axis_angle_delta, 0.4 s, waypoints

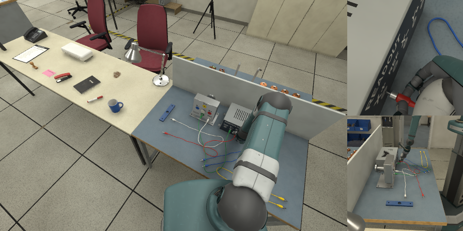R 541 -256 44, 67 26 -69, -43 -62 -65, 1, tips 19 35 106, 19 56 108, 7 46 62. Base. Camera 13 172 1010, 59 -1 -81, -1 -100 0

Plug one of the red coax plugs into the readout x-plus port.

position: -0.7 0.5 0.0; rotation: -0.45 -0.21 0.87 0.1; gripper: 0.0; thumb: 0.2 1.0 -0.4; index: 0.3 -1.2 -0.8; middle: 0.0 0.0 -0.1
base: 0.0 0.0 0.0
